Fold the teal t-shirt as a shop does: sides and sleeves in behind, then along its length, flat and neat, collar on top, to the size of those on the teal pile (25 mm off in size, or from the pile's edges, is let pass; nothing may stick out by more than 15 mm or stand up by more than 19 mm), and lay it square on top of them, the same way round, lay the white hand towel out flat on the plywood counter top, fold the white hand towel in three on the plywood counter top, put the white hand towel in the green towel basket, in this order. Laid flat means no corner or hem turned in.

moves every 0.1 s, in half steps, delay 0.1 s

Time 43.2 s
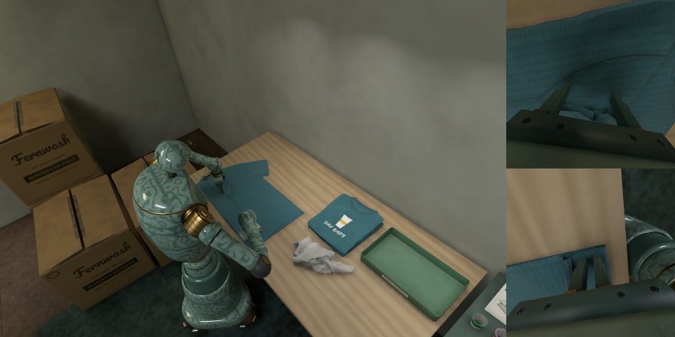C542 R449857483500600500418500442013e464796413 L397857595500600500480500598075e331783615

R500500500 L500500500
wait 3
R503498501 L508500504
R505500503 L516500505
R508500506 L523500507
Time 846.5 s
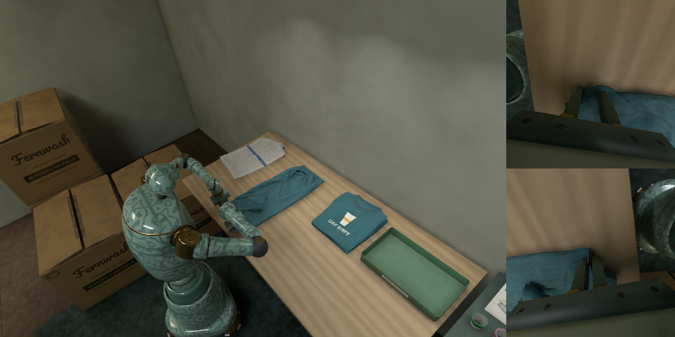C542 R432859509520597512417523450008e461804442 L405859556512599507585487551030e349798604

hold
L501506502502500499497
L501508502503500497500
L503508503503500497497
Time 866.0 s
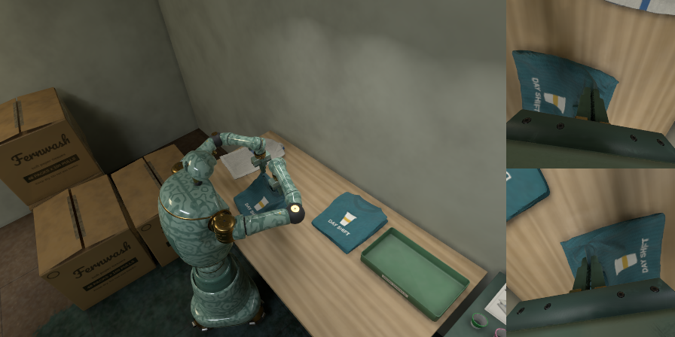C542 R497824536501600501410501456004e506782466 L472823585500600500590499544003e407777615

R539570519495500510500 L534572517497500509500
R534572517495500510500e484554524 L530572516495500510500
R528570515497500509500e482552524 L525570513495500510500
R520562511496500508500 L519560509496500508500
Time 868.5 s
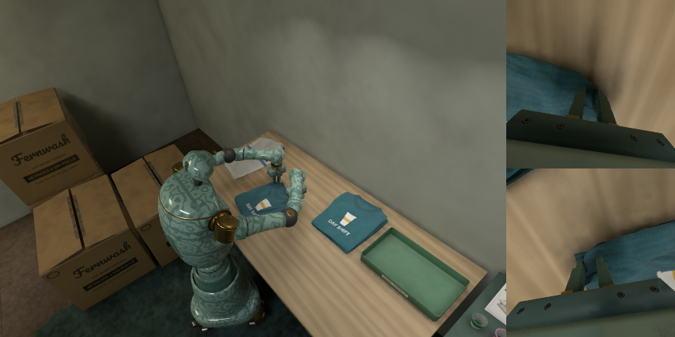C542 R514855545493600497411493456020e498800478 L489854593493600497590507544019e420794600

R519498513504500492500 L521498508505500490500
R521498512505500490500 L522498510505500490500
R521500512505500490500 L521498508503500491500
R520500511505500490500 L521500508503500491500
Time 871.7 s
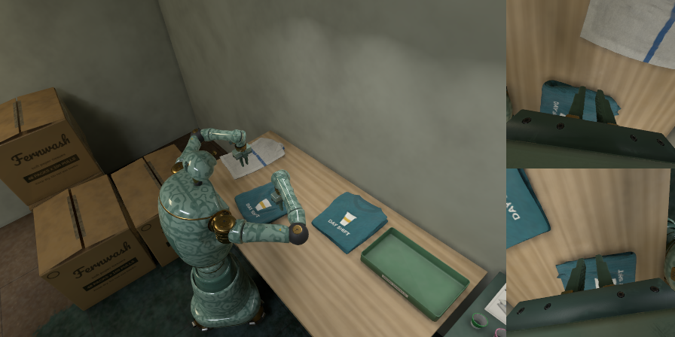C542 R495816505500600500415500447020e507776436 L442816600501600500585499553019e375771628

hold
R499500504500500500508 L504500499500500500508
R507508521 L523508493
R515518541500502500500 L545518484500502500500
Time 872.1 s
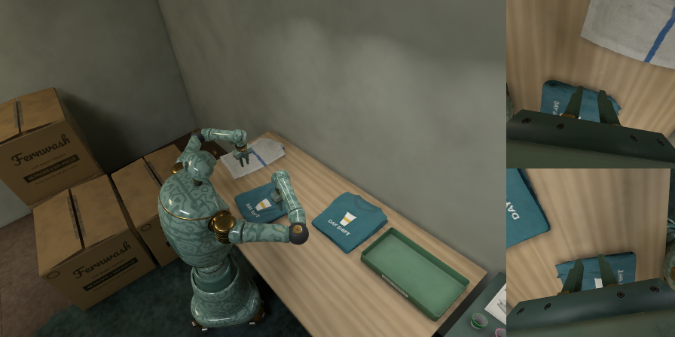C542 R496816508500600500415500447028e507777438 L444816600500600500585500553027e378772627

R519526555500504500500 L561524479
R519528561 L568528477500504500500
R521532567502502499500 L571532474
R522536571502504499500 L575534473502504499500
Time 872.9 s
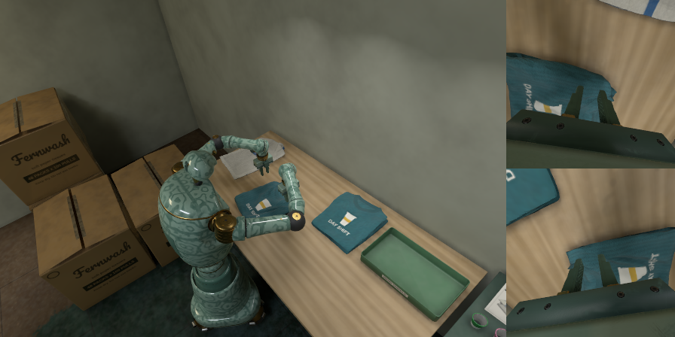C542 R506832535499600499413499452028e505789465 L475832589499600500587501549027e408782614

R514546544502506499500 L547546483501506497500
R511546534 L536546487
R507546521501504497500 L523546493501504497500
R503546510501504497500 L511544496
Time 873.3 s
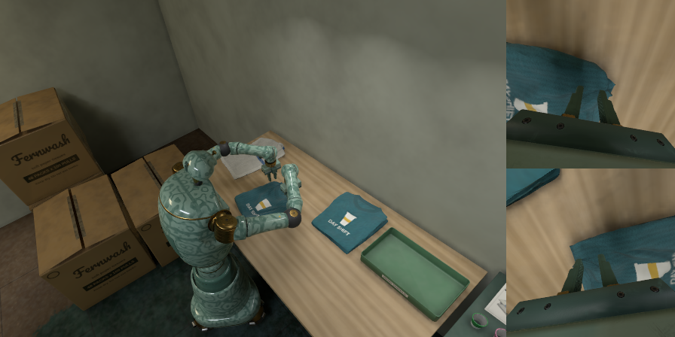C542 R508843543500600499411499455028e502795472 L483843586499600500589501546027e414788608

R501544504 L504542499500502500500
R500540500 L499540498
R500538500 L499538498
R498534501 L499534498
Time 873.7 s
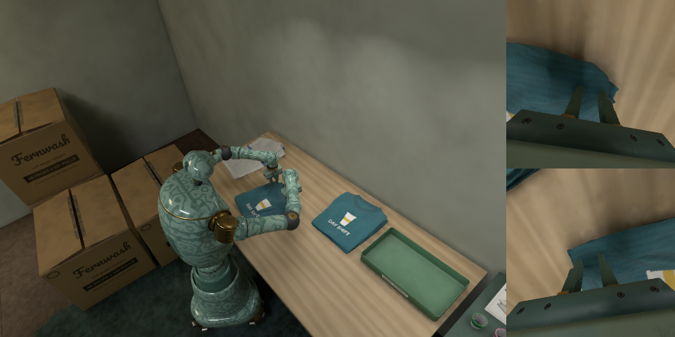C542 R509852544500600500410500455028e500801472 L484852586499600500589501545027e415794606

R497528499 L498528501
R497524499 L498524501
R500514500 L498514501
hold
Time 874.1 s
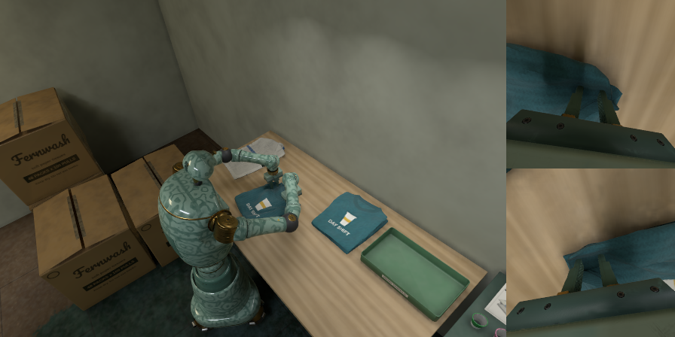C542 R508858544500600500411500455028e499804472 L484857586499600500589501545027e414797605

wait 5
R500502500
hold
hold
hold
R500502500500500500497 L500502500500500500497
hold
R499502498500500500497 L498500501500500500497
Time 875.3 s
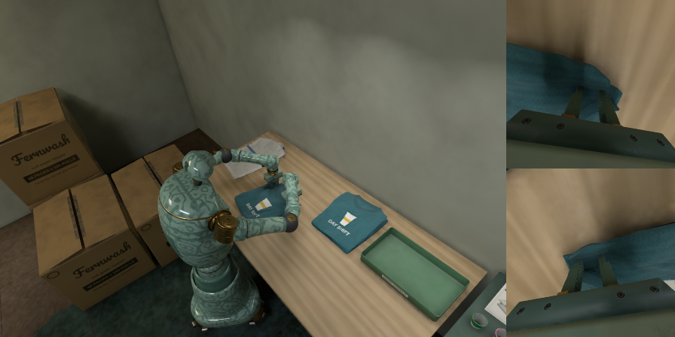C542 R508858544500600500411500455025e499804472 L484857586499600500589501545025e415797605

L498500501
R500502500500500500497 L500502500502500499497
L500502500
R500500500500500500497 L498500501500500500497
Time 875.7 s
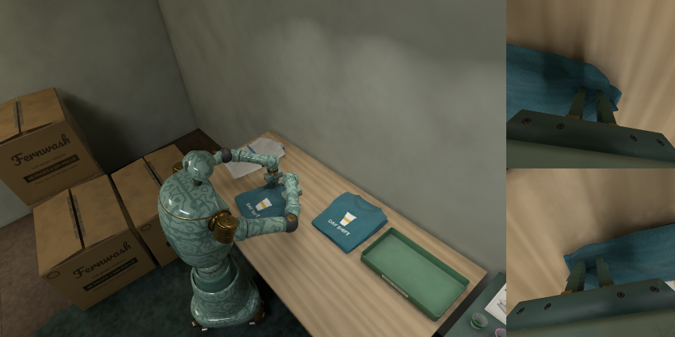C542 R508858544500600500411500455021e499804472 L484857586499600500589500545019e415797605

hold
R500502500499500498497 L500502500500500500497
L500502500
R500500500500500500497 L498500501500500500497
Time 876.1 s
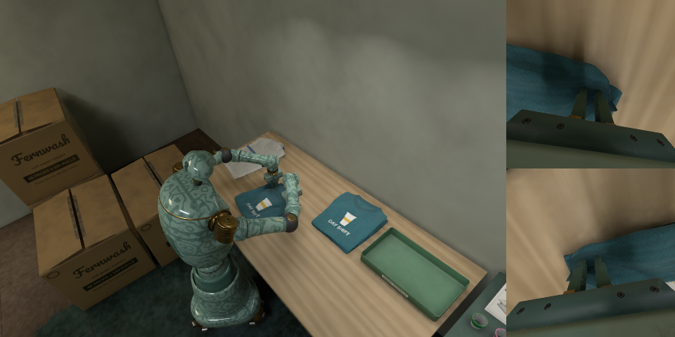C542 R508858544500600500411500455016e499804472 L484857586499600500589500545014e415797605

R500500500
R500500500500502500497 L501500502500500500497
hold
R499500498500500500497 L498500501500500500497
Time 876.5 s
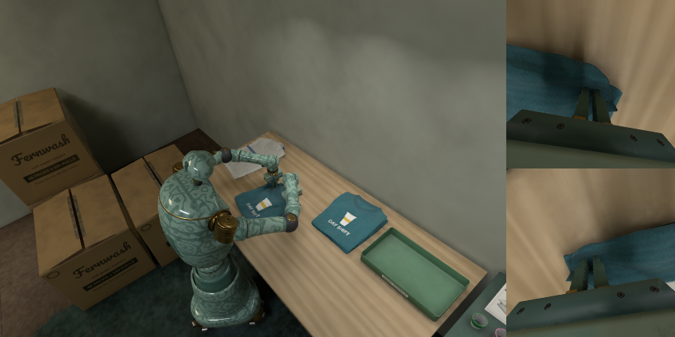C542 R508858544500600500410500456011e499804473 L484857586499600500589501545008e415797605

hold
R500502500502500499497
hold
L500502500
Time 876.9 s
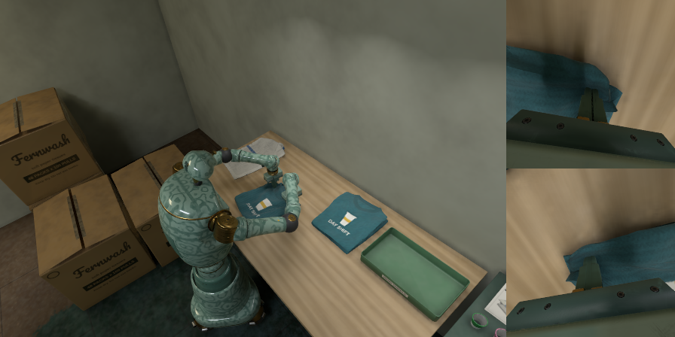C542 R508858544500600500410500456000e499804472 L484857586499600500589500545000e414797605

hold
hold
hold
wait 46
R500476500497500499500 L500476500499502498500
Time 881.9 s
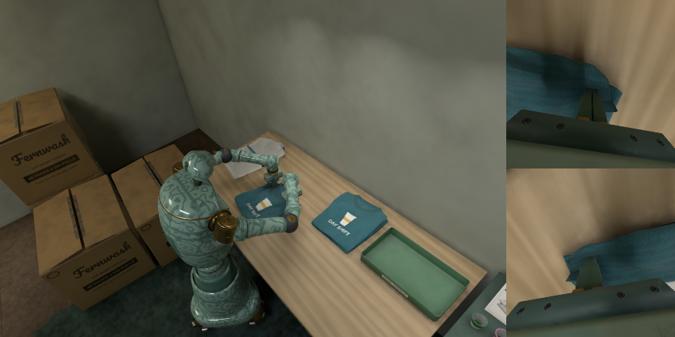C542 R508858544500600500410500456000e499804472 L484857586499600500589501545000e414797605

R500456500 L500456500
R498464501 L500466500
L499488498
L499498498
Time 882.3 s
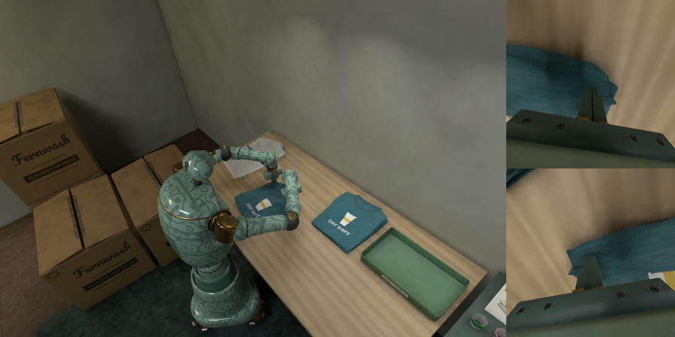C542 R508852544500600499410500456000e500800472 L484851586500600500590500544000e414794606

hold
R500498500500500500540 L500498500500500500540
R508498504500500500540 L505498503500500500540
R515496508500500500539 L512496505500500500533
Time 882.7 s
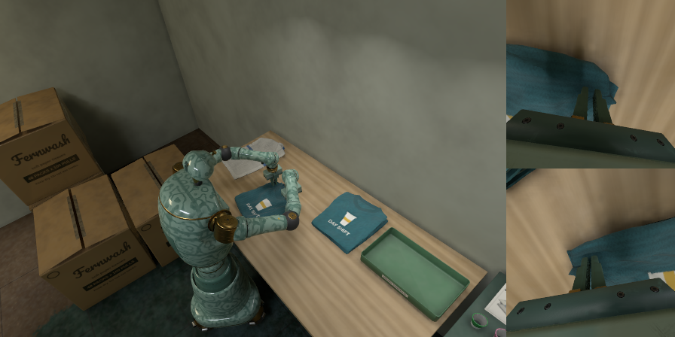C542 R509852544500600499410500456036e500800473 L484851586500600500590500544040e415794606

R518496509 L516496505
R518496509502500499500 L517496507502498499500
R518496509 L515496508
R518498509 L514498506
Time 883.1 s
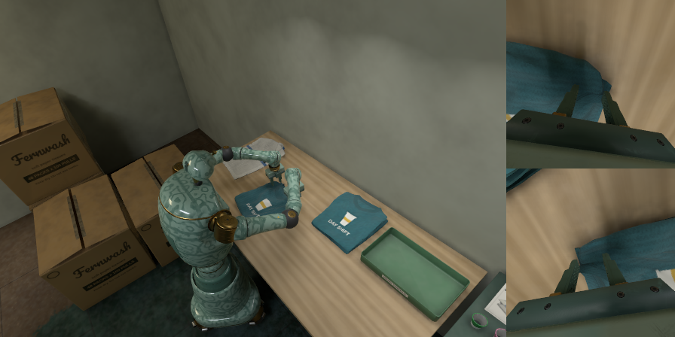C542 R513851546500600500410500456044e499799476 L488850588500600500589500545043e417793604

R510506505 L509506503500500500500
R503516501 L503516501
R498520501 L500520500
R498520501 L498520501
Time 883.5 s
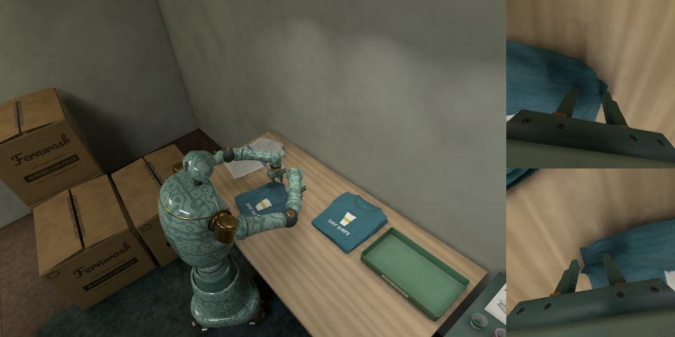C542 R515854547500600500410500456044e498801477 L490853589500600500589500545043e418795602

R499520498 L497520499
R499518498 L498518501
R500510500 L500510500
hold
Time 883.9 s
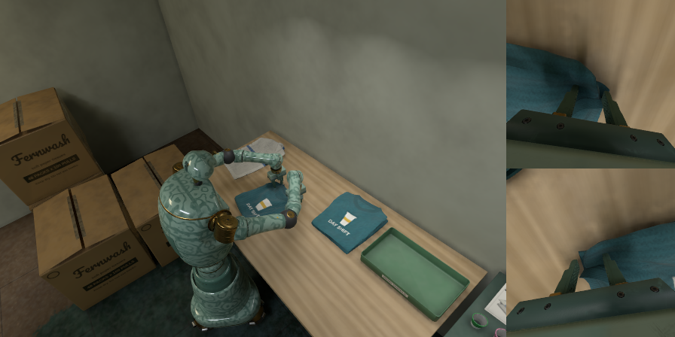C542 R515858547500600500410500456044e498803477 L489857589500600500589500545043e418796601

hold
R497500499
R497500499500498500497 L497500499500500500497
L497502499
R497500499501500502497 L497502499500502500497
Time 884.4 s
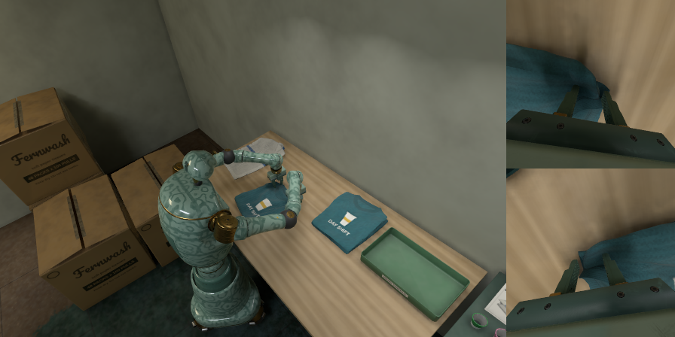C542 R515858547500600500411500455041e498803477 L489857588500600500589500545041e418797601

L497502499
R497500499500500500497 L496500499500500500497
R495500497 L496500499
R495500497500500500497 L497500499500500500497
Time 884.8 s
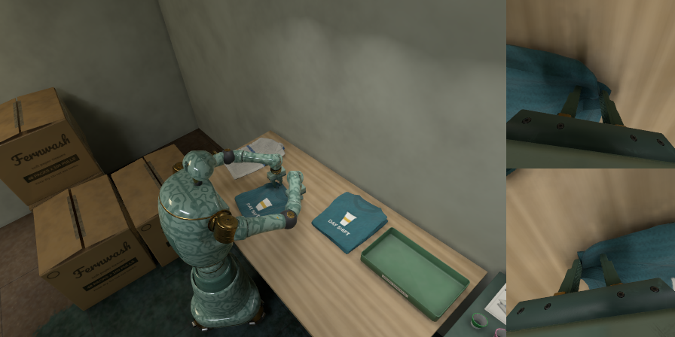C542 R514858547499600500411499455035e498803476 L489857588500600500590500544035e418797602

L497500497
R497500499499500498497 L495500497500500500497
R495500497
R497498497500500500497 L497500497499500498497
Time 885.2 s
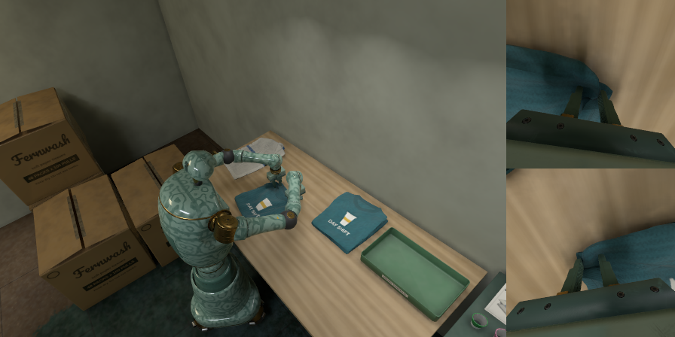C542 R513858547500600500411500455029e498803476 L488857588500600500590500544029e417797602

R497500497 L497500497
R497500499500500500497 L496500499500500500497
R496500499 L496500499
R496498499500500500497 L495500497500500500497
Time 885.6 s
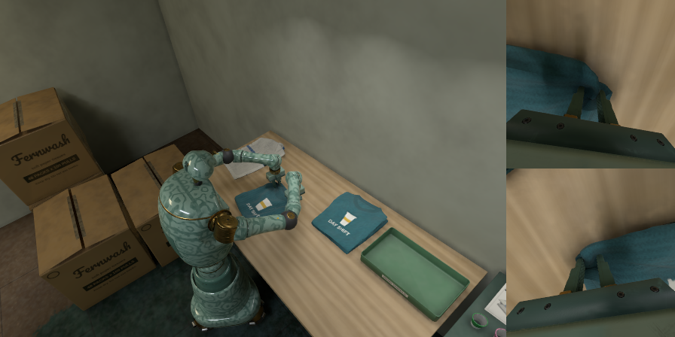C542 R513858546500600500411500455023e498803476 L487857588500600500590500545024e417797603

R497500497
R497500497500500500497 L497500499500500500497
L497500499
R496500499500500500497 L495500497502500499497
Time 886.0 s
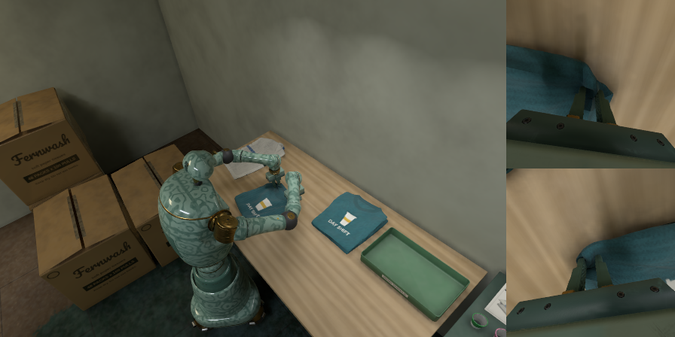C542 R512858546499600500411499455018e498803475 L487857587500600500590500544019e416797603

R495500497 L495500497
R495500497500500500497 L495500497500500500497
hold
R496500499500500500497 L496500499500500500497
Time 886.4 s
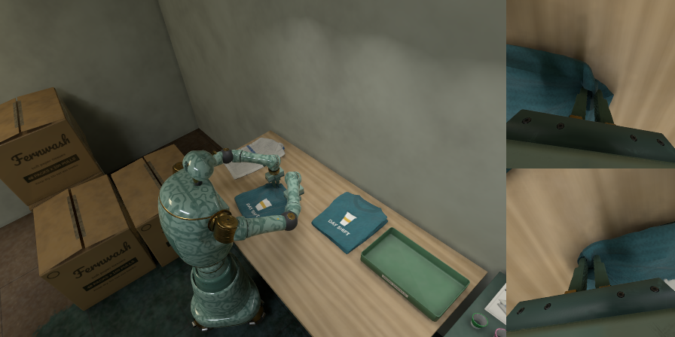C542 R511858546499600500411499455013e498803475 L486857587500600500590500545014e416797604

R495498497 L495500497
R497498497500500500497 L495500497500500500497
R497500497
R497500499500500500497 L497502499500500500497
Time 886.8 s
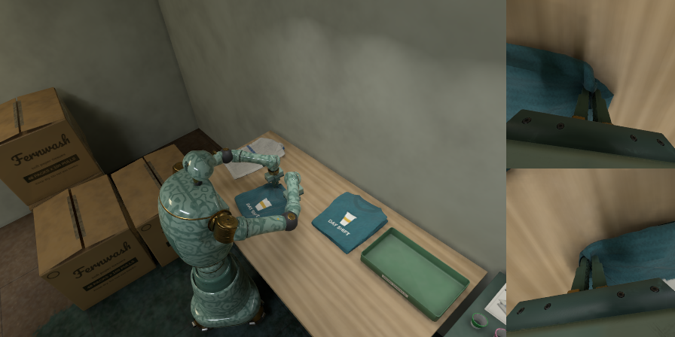C542 R511858545499600500411499455007e498803474 L485857586500600500590500545009e415797604

R497500499
hold
hold
hold
R499500498500500500506
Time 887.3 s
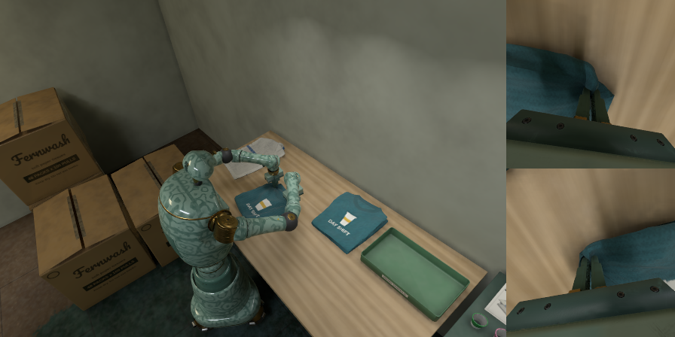C542 R510858545499600500411499455005e498803474 L485857586501600500590499545005e415797604

hold
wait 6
R500492500499500498504 L498492501501500502504
R500482500 L498484501
R500476500 L501476502
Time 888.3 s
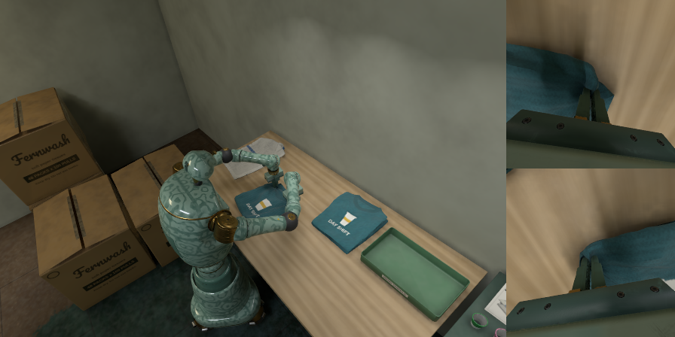C542 R511856545500600500411500455005e499802474 L485855586500600500590500544005e415796605

R500474500 L501472502
R502474499 L501474502
R503478501 L501480502
R500488500 L500488500
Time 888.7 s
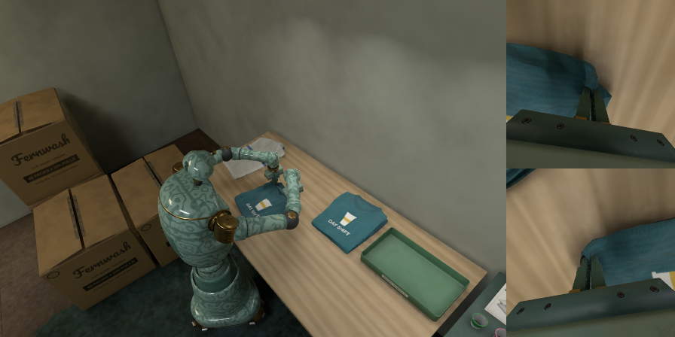C542 R511851545500600500411500455005e500800474 L485850587500600500590500544005e415793605

hold
hold
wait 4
R505498503 L505498503
R509498503499502498500 L510498505
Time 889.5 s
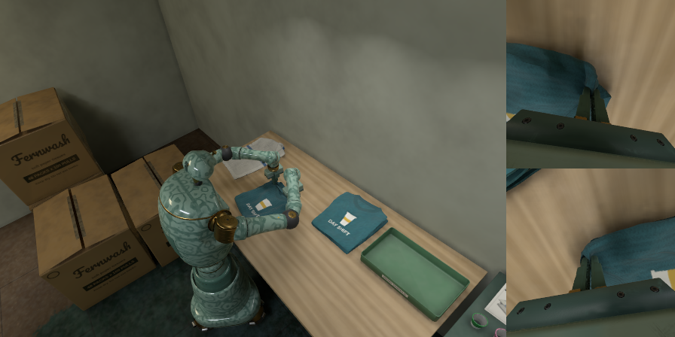C542 R511850545500600500411500455005e500799474 L486850587500600500590500544005e416793605

R510498505 L514498506
R510498505 L514498506499500498500
R509500503 L513498507
R508502504 L510502505
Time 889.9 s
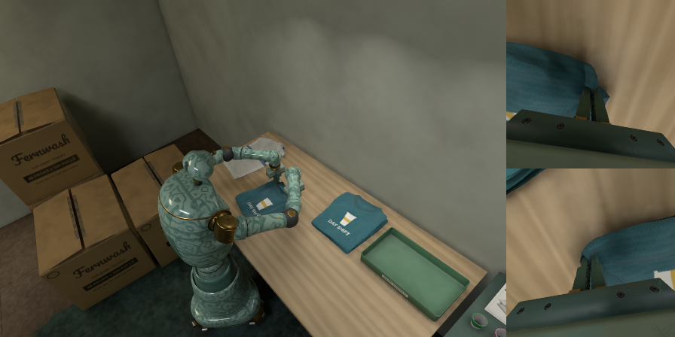C542 R513850546501600500410500456005e500799476 L489850588500600500589500545005e418793603

R507508502 L508510504
R504514501 L505516503
R502518499 L503518501
R500516500 L500516500
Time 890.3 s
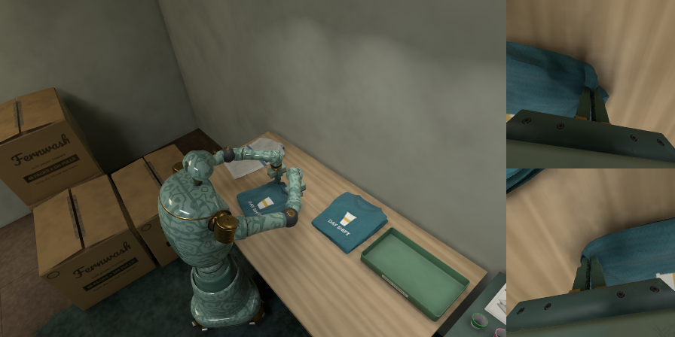C542 R515853547501600500410500456005e499800477 L490852589500600500590500545005e419794601

hold
hold
hold
R500498500501500502515 L500498500500500500515
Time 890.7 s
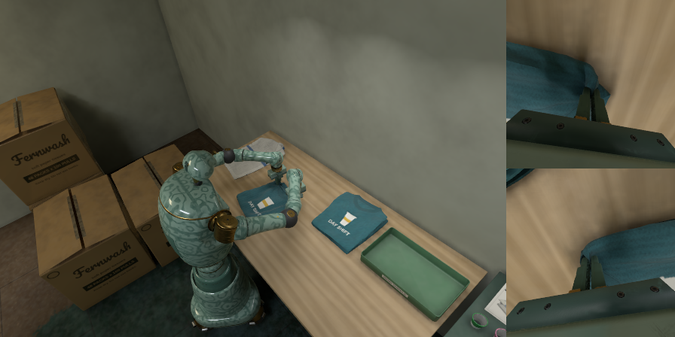C542 R515854547501600500410501456005e498801477 L490854589500600500589500545005e419795601

hold
R500498500 L500498500
L500498500
R500496500 L500496500
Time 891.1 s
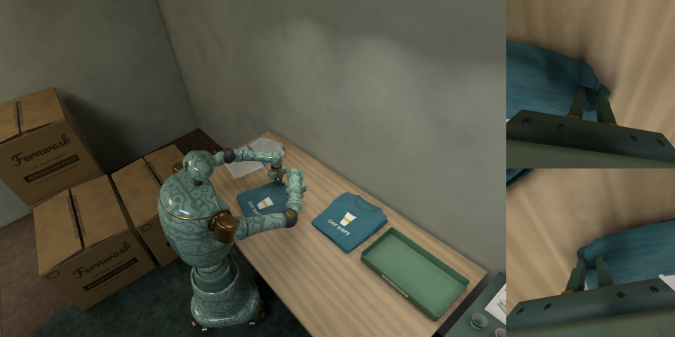C542 R515854547500600500410500456020e498801477 L491854589500600500590500545020e419795601

R503498501 L503496501
R509498503503500497500 L510498505501500497500
R517498507504500492500 L518500509503500495500
R520498511504500492500 L520498511504500492500
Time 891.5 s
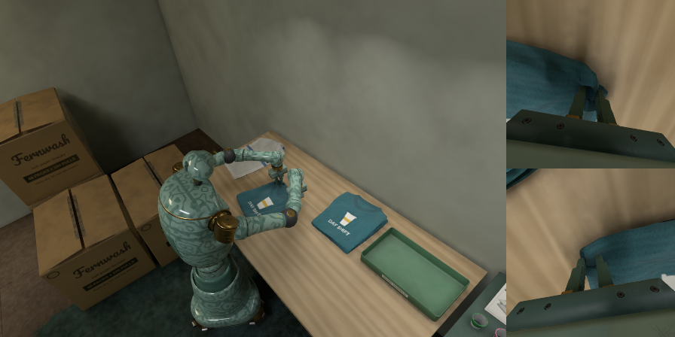C542 R517854548502600501410503456020e498801477 L493853591502600501590498545020e420795600

R520498511504500492500 L520498511505500490500
R520500511503500491500 L522500510505500490500
R520500511505500490500 L522500510504500492500
R520498511506500492500 L522498510504500492500
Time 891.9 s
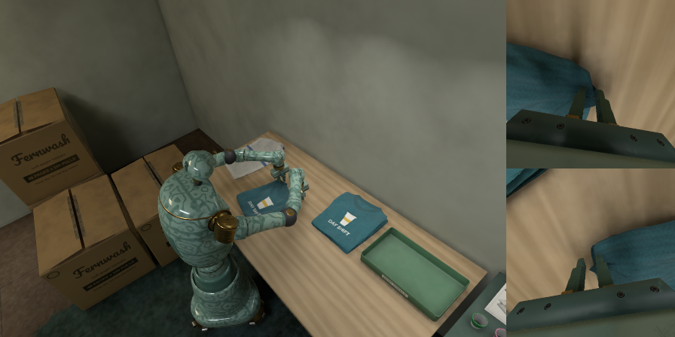C542 R522854551509600505411510456020e498801479 L498854593508600504589491544020e421795598

R519496507504500492500 L520494511504500492500
R512478505 L513478507503500495500
R505460503 L505460503
R501450502 L500450500
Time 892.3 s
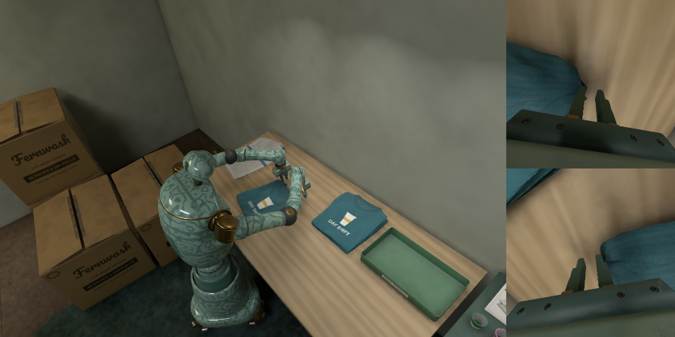C542 R525850552512599506411513456020e498798479 L501849595512599506589487544020e422793598

R500452500 L500454500
R500472500 L500472500
R500490500 L500490500
hold
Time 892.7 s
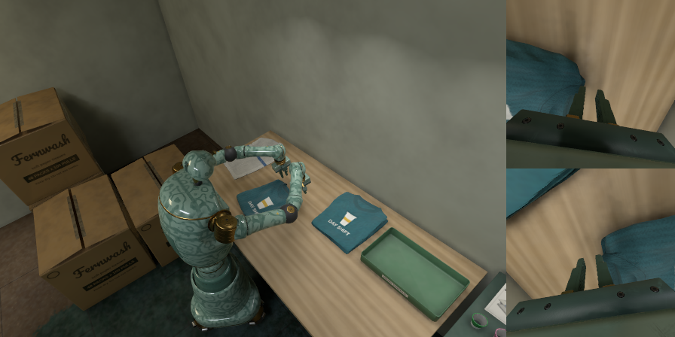C542 R525843552512599506411513456020e499795479 L501843595512599506589487544020e423790599

hold
hold
R491494486500498500525 L482492502500500500525
R483486472 L465486502500498500500
R476480463499498503500 L454482502499498503500
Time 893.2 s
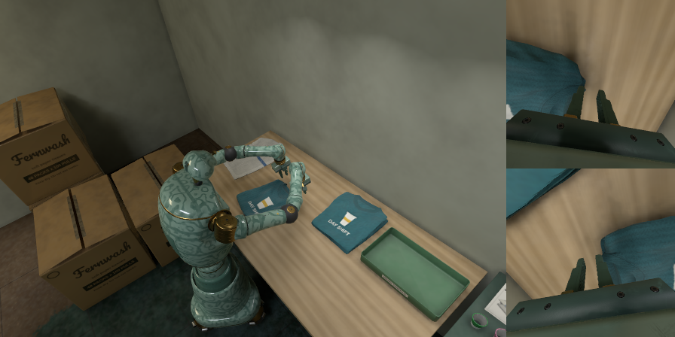C542 R524842550512599506411513455033e501795476 L499842595512599506589487544045e419790603

R472480458 L449480503
R471478453499498503500e513498454 L443478505499498503500
R468474449497498503500 L436476503497496503500
R464472446497498505500 L430472503497498505500
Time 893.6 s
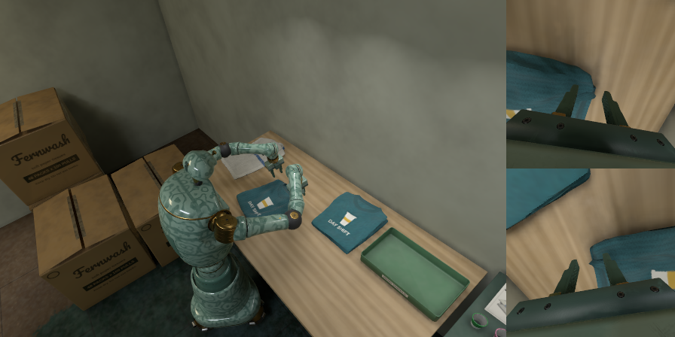C542 R518838541510599506412512454045e504794465 L487837596511599505588488546045e410788612

R463472442497498505500 L426470506497498505500
R462470438497498505500 L426470506497496505500
R459468435497496505500 L422470505
R459468435497496505500 L420468504497498505500
